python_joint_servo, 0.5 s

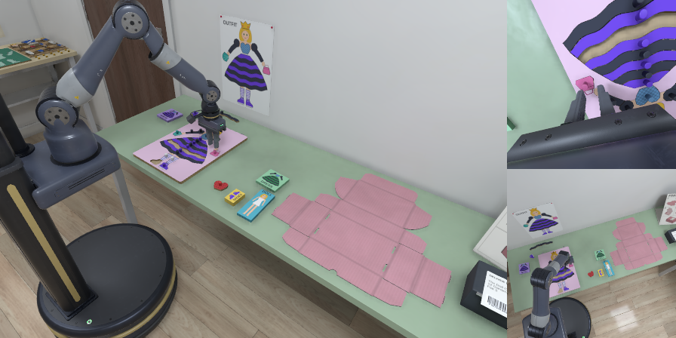R joints 32 52 83 0 45 -29, 474 -262 55, 1 -1 -100, 5 100 -1, 24. Torso joints 493. Base. Camera -288 -1034 763, 63 47 -61, 61 -79 2
arm.servo_j([0.562, 0.909, 1.440, -0.009, 0.782, -0.511])
arm.gripper.move(0.024)
torso.move(0.493)
base.move(0.000, 0.000, 0.000)

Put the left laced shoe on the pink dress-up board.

arm.servo_j([0.333, 0.857, 1.477, -0.003, 0.708, -0.192])
